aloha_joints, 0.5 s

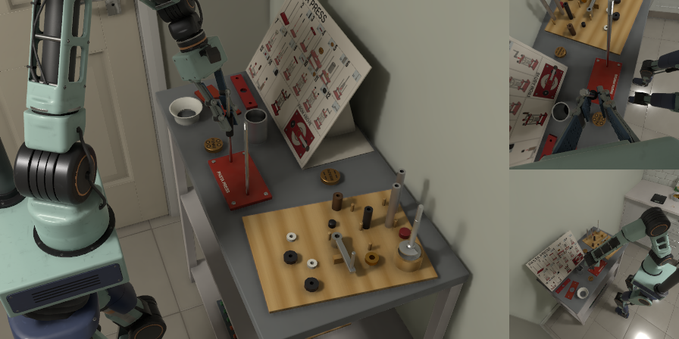R joints -56 26 -12 112 -27 53 124, 403 211 142, 24 -40 -88, -87 -50 -1, 16. Torso joints 399. Base. Camera 82 -848 1089, 24 66 -71, 94 -35 -1
[-0.986, 0.449, -0.210, 1.961, -0.478, 0.930, 2.170, 0.12, 0.399, 0.000, 0.000, 0.000]

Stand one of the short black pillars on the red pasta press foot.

[-0.997, 0.617, -0.224, 1.988, -0.505, 0.747, 2.266, 0.06, 0.399, 0.000, 0.000, 0.000]
